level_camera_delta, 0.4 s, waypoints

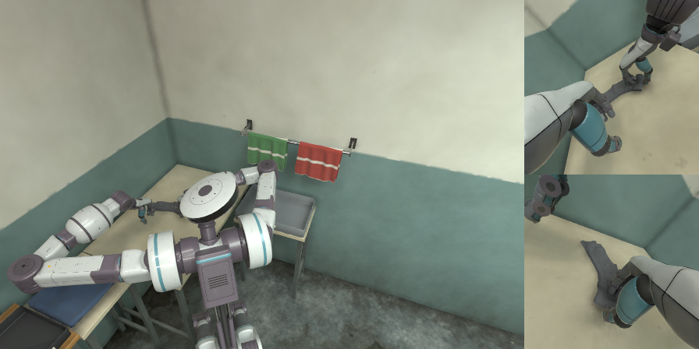R -470 1264 1313, -5 100 5, -56 -7 82, 30, tips 21 33 153, 30 83 154, 6 82 154. L -637 1171 1174, 0 100 0, -18 0 -98, 44, tips 22 -26 153, 30 -90 155, 6 -91 154. Base. Camera 2093, 0 59 80, 100 -1 0

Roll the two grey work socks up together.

R499509502498500499501t500501500i500500500m501502502 L500500500t499499500i500500500 B500500500
